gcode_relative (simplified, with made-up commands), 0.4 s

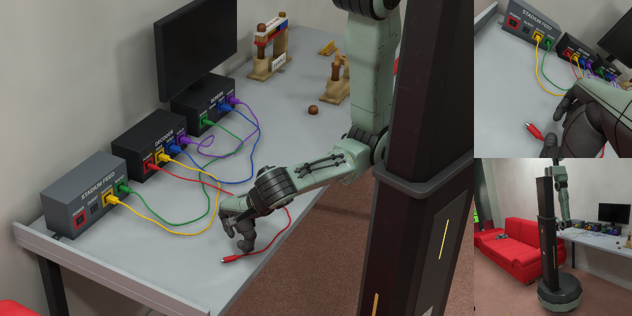R 197 240 51, 0 0 -100, 97 -25 0, 13, tips 22 34 129, 23 79 130, 8 53 89, -13 48 79. Base. Camera -642 1056 1073, 60 -58 -56, -70 -72 0

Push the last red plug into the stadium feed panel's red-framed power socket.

G91 G1 X0.3 Y4.2 Z-26.4 A0.0 B0.0 C0.0 S13.7
